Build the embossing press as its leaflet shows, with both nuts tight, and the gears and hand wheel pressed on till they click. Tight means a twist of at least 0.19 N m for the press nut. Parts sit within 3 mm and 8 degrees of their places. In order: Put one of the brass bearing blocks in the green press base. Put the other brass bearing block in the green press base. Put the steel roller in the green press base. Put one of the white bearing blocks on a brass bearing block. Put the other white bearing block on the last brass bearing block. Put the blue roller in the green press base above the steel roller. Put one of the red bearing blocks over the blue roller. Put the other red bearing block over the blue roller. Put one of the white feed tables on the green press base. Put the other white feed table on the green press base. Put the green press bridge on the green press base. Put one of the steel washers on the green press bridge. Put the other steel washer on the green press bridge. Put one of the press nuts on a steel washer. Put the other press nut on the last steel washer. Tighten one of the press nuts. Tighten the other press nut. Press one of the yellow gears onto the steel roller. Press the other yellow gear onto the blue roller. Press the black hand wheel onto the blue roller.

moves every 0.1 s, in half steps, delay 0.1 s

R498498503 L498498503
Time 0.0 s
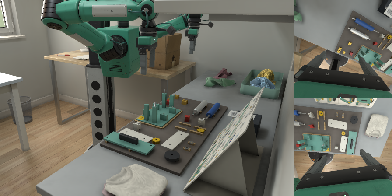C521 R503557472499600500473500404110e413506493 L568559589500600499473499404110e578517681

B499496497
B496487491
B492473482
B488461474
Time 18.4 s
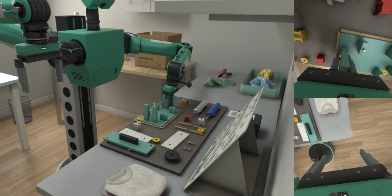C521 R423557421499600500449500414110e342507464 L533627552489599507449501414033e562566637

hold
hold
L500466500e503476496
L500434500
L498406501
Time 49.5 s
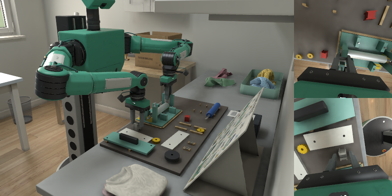C521 R492628495500600499419500559040e424558434 L532617552501600500449500414022e563561639

hold
R498498501500500500460 L499502503500500500510
hold
L500500500
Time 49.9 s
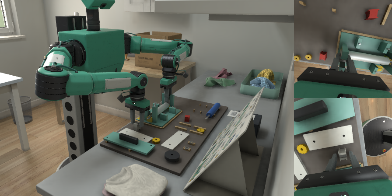C521 R492628495500600499419500559036e424558434 L532619552501600500449500414032e563561639

hold
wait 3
R500498500
hold
hold
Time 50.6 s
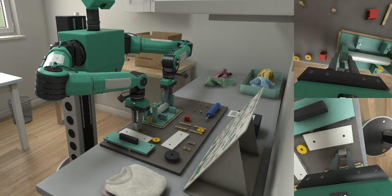C521 R492628495500600499419500559022e424558434 L532620552501600500449500414032e563561639

hold
R498464501 L499470503
R500426500500498500500 L499442503500502500500
R504398507500484500500 L503426501500504500500
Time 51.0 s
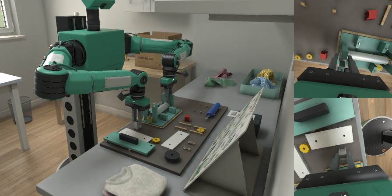C521 R492623494500600499419500559022e424557433 L533616552501600500449500414032e563561639

R509392513500468500500e513444504 L511428499500510500500
R518406522500444500500e527448509 L543446496500532500500
R525426530501422502500 L575468493500554500519
R528444533501412502500 L596492491500568500500
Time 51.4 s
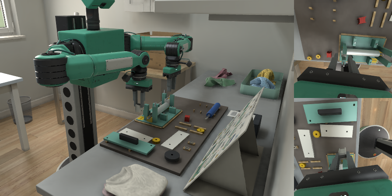C521 R495602498500600499403500525022e428545435 L541603551501600500432500427041e563553641

R530452532500410500500 L605504489500574500500
R528460533502410499500 L605514489500576500500
R526464534502410499500e543486518 L604518487499578498500e500506491
R525472532500412500500e544486520 L602526488499576498500e503506487
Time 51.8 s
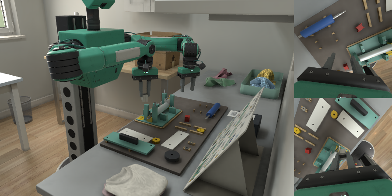C521 R500594504500600500405500469022e435543437 L560605549499600500406499466051e563555642

R527478531500412500500 L604530487499576498500e500510482
R524490528500422500500 L604538487499576498500e500516473
R519504524502436499500 L601544486499576498500
R509530513502460499500 L588548491501566497500
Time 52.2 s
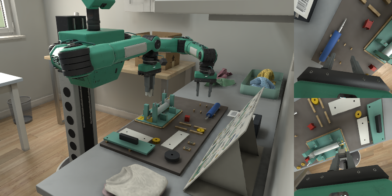C521 R506591510500600499438500422022e443542441 L582611546499600500402499519051e563556638

R503552505500482500500 L568548492499552498500
R498554501 L542542494499532498500
R499536503 L521534496499516498500
R496518502 L506518499498506496500
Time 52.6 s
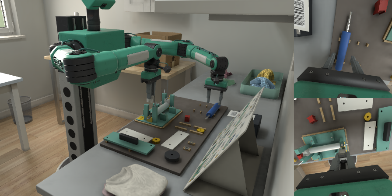C521 R507601511500600500449500414022e446548442 L595622544499600500413499550051e563562632

hold
hold
hold
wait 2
L497498499
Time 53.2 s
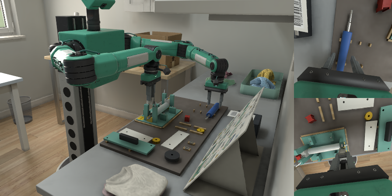C521 R507602511500600500449500414022e446549442 L595623545500600500414500551051e563562632

hold
L497498499
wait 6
R500500500
R500502500
